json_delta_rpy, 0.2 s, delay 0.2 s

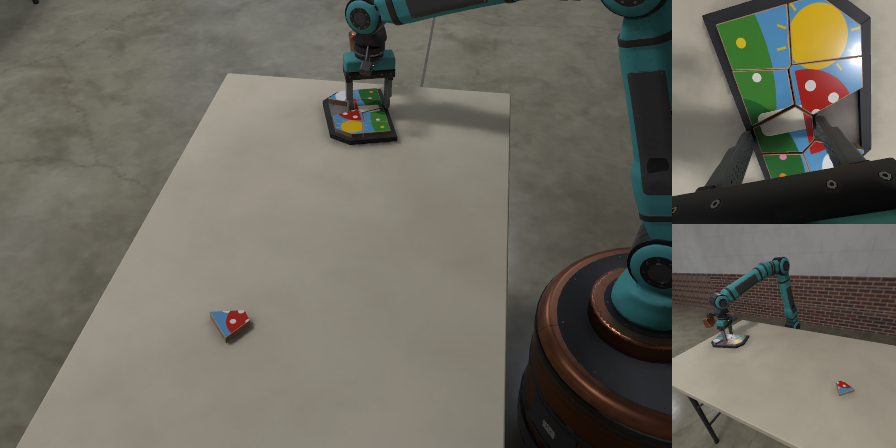R 759 -85 810, 0 0 -100, 88 48 0, 73. Camera 210 1462 1777, 30 -72 -63, -93 -37 -1

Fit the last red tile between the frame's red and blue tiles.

{"arm": {"position": {"x": -0.7, "y": 22.6, "z": 19.0}, "rotation": {"roll": 0.1, "pitch": 0.0, "yaw": 0.8}, "grip": 0.60}}
